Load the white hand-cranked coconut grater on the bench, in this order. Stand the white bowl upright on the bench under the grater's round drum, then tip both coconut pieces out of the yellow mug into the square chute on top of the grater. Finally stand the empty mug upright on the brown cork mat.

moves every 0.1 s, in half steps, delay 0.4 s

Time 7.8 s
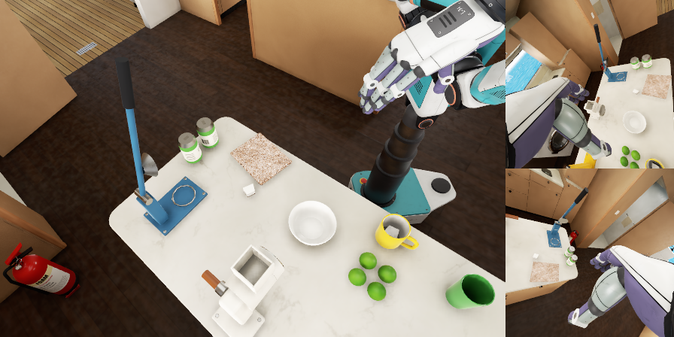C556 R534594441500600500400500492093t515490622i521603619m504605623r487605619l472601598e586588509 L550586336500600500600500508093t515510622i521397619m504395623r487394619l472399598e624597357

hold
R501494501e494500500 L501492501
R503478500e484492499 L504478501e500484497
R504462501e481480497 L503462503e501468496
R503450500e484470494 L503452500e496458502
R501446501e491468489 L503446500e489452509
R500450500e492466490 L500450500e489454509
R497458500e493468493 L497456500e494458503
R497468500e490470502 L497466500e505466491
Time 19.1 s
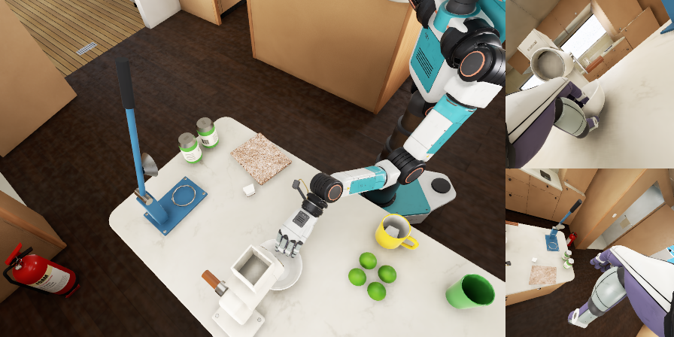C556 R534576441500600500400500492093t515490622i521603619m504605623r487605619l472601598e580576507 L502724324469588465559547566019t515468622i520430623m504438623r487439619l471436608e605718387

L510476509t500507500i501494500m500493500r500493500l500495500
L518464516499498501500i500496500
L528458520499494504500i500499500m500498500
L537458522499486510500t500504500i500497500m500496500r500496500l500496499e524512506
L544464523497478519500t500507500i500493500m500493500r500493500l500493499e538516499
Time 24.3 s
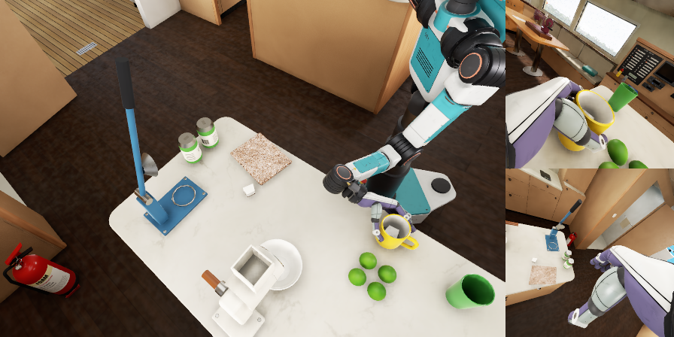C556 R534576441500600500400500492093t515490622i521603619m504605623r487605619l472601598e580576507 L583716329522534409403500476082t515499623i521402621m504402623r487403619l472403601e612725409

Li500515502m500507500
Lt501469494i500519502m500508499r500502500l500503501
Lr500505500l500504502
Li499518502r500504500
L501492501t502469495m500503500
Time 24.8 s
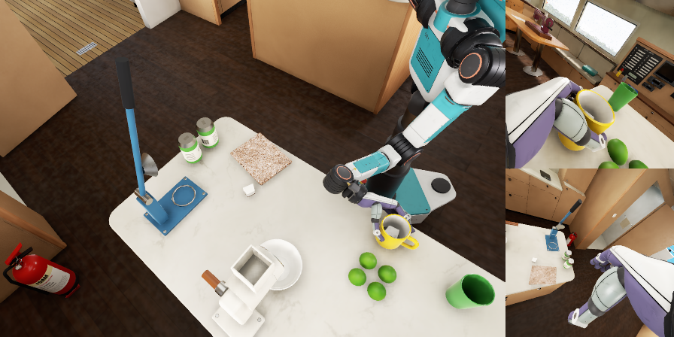C556 R534576441500600500400500492093t515490622i521603619m504605623r487605619l472601598e580576507 L583716329522534409403500477071t515494623i521406622m504410623r487407619l472407603e612725409

L500484500r500504500
L500472500
L501462499t505467494i499516501m500502500
L503456500e485494502
L501458501e483494504
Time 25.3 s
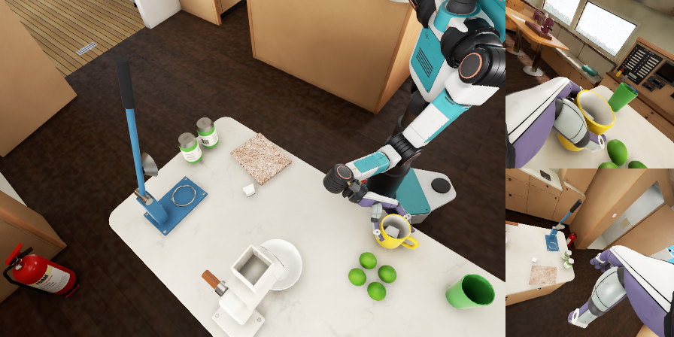C556 R534576441500600500400500492093t515490622i521603619m504605623r487605619l472601598e580576507 L583715329522535409403500477070t513495623i521408622m504413623r487411619l472411604e611725409

L499468501m500503500r500505500l500502501e487496499
L500480500
L503490500r500503500
Lr500501500
hold
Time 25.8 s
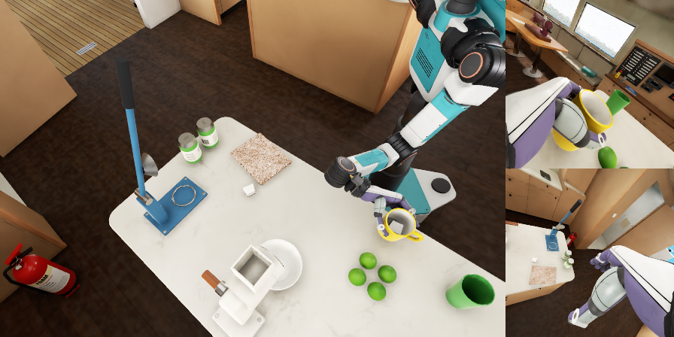C556 R534576441500600500400500492093t515490622i521603619m504605623r487605619l472601598e580576507 L583706329522535409403500477068t515493623i520408622m504412623r487411619l472411604e608723409

L500498500
hold
L494496497500502497500
L490492493498506496500
L482488490500510494500
L475484486501514490500
L466480481501518487500t501470495i501516502r501503501l501501500
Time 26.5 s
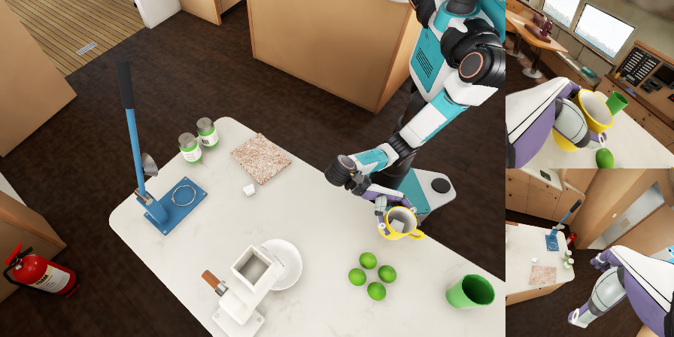C556 R534576441500600500400500492093t515490622i521603619m504605623r487605619l472601598e580576507 L583704329522535409403500477068t515493622i520408622m504413623r487412619l472412605e607723408

L460476475501522484500
L453472468499528483500
L447470466499530480500
L447468466500530479500
L447466466500530479500
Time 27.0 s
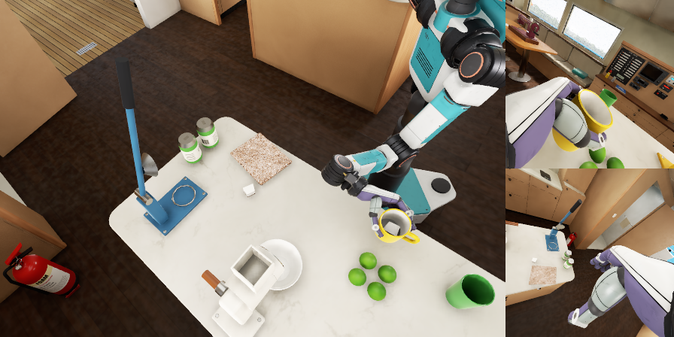C556 R534576441500600500400500492093t515490622i521603619m504605623r487605619l472601598e580576507 L576700325513533406401509489069t515493623i521407622m504413623r488412620l472411604e606722404

L446468465499532480500t504468495i500515502m500501500r500501500l499501500
L446468465499532480500e505492456
L446466465499532480500e506490452
L446466465499532480500e502488459
L446466465500532479500
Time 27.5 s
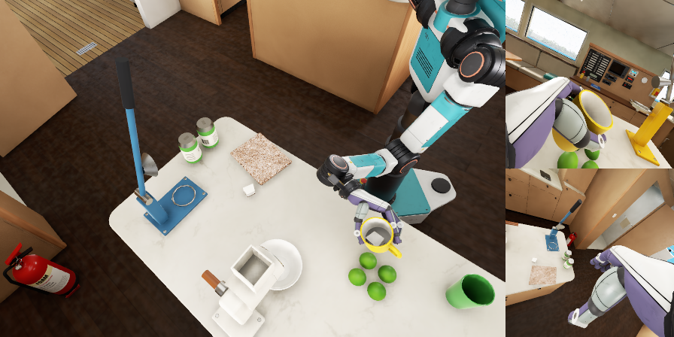C556 R534576441500600500400500492093t515490622i521603619m504605623r487605619l472601598e580576507 L560692315493532406405528516069t514494623i521408622m504414623r488412620l472412604e605720397

L446466465500530479500
L446466465499530480500
L446466465499532480500
L447466463500532479500
L447466463500532479500
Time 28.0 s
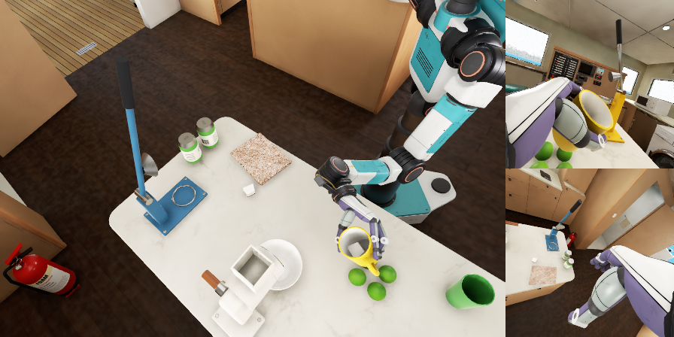C556 R534576441500600500400500492093t515490622i521603619m504605623r487605619l472601598e580576507 L544683305473535411421545542069t514494623i521408622m504413623r488412620l472412605e604717386

L446464465499532480500
L446466465499530480500t505468495r499501500e496470451
L446464462499530480500
L446464462500532479500
L444464463500532479500
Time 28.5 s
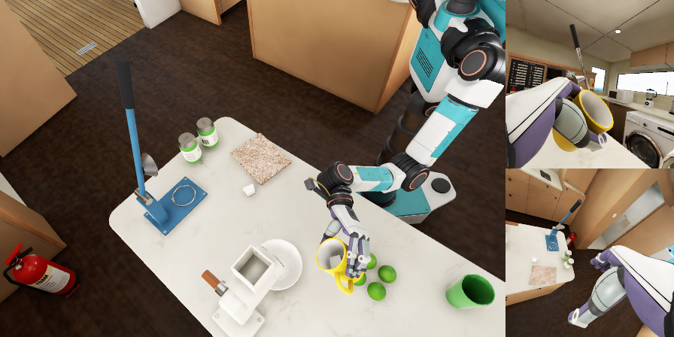C556 R534576441500600500400500492093t515490622i521603619m504605623r487605619l472601598e580576507 L528675296456542421447559561069t514494623i521408622m504413623r488412620l472412605e602711375

L446466465499532480500
L450468466500528482500
L457470470501524484500t502468495i499515502r500501500l501499500
L463474475499522486500
L471480482499518489500
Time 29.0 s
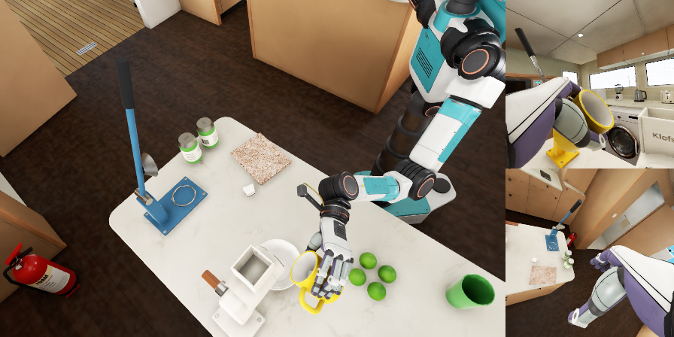C556 R534576441500600500400500492093t515490622i521603619m504605623r487605619l472601598e580576507 L514667287445551434476566571069t516495623i521408622m504413623r487412620l472412605e600702364

L482484487501512493500
L488490492501508496500
L496492496l500501500
L499496499
hold
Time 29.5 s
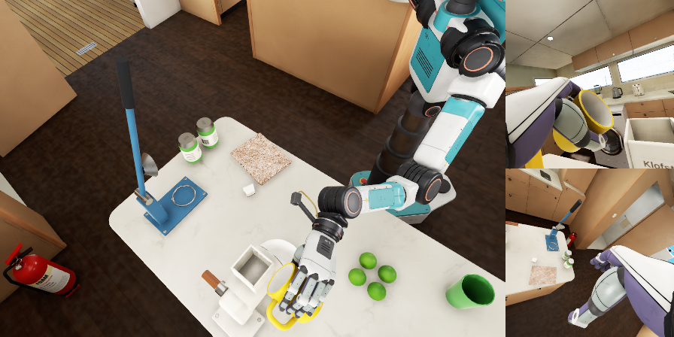C556 R534576441500600500400500492093t515490622i521603619m504605623r487605619l472601598e580576507 L501661279440560446503568573069t515495623i521408622m504413623r487412620l473411604e596688354

Ll499497499
hold
Lt502468494i499514501l500496499
hold
hold
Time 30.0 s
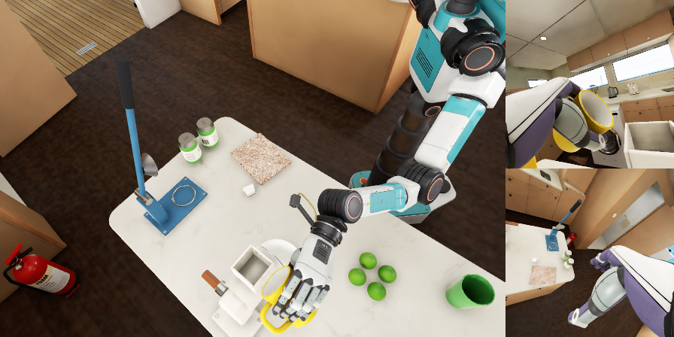C556 R534576441500600500400500492093t515490622i521603619m504605623r487605619l472601598e580576507 L500660278440561448505568573069t515495623i521408622m504413623r487412620l472411604e596687354

hold
Lr501502500l500501500
L503496503
hold
Ll499496499
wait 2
L499496501496500496500
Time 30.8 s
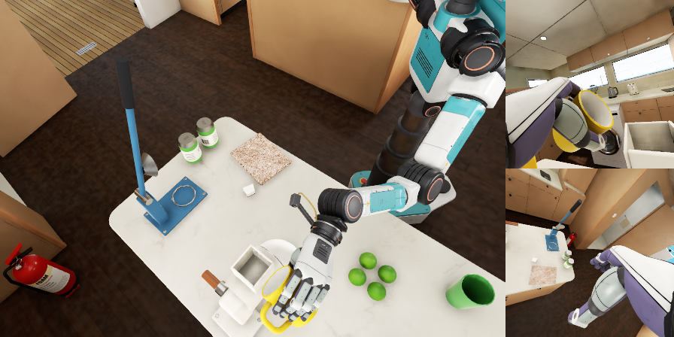C556 R534576441500600500400500492093t515490622i521603619m504605623r487605619l472601598e580576507 L500660278440561448505568573069t515494623i520408622m504413623r488412620l473409603e596687354

L496496504494500492500t502468495l500501500
L493496507489500488500
L491494510485500484500
L486494512480500477500l500496498
L485492514477500474500
L487492515477500474500l500495498e497484492
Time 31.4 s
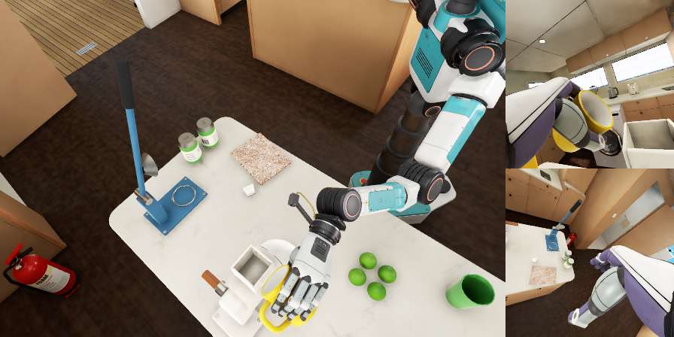C556 R534576441500600500400500492093t515490622i521603619m504605623r487605619l472601598e580576507 L499660279443561445509571570069t515494623i520408622m504413623r488412620l472406602e596687353

L488492513476500473500
L489494512477500471500
L488494513477500471500
L488492511477500474500
L491494510479500476500i500514501l500501501
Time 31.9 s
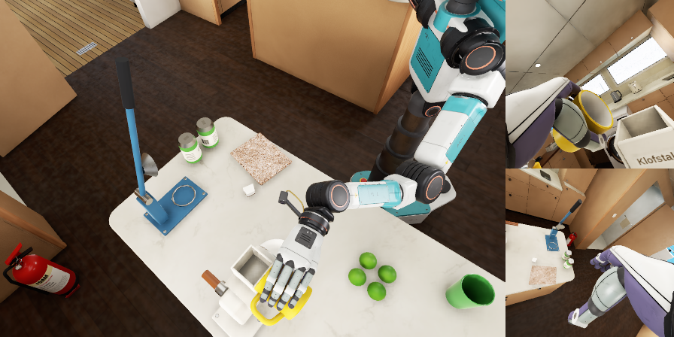C556 R534576441500600500400500492093t515490622i521603619m504605623r487605619l472601598e580576507 L496658282457560433527580554069t515495623i520408622m504413623r488412620l472400599e594683352

L492496509480500477500
L493494507481500480500
L493494507484500482500
L493498507485500484500l500501501
L495498506486500485500
